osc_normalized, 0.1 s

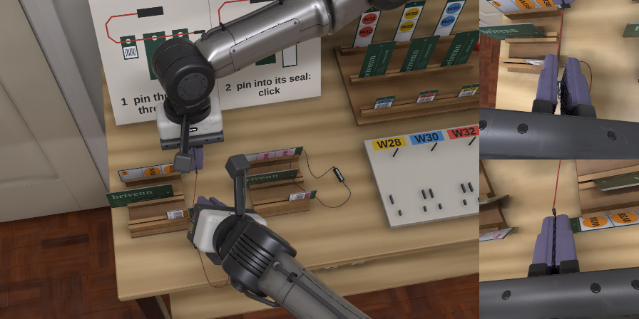R 346 -52 76, 0 27 -96, 100 0 0, 1. L 340 46 81, 30 -70 -64, -88 5 -47, 8. Base. Camera 360 378 884, -9 -45 -89, -98 17 2

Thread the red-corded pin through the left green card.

[-0.012, 0.030, 0.017, 0.000, 0.000, 0.000, 1.00, 0.000, -0.030, 0.002, 0.008, -0.002, 0.000, 0.81, 0.000, 0.000, 0.000]
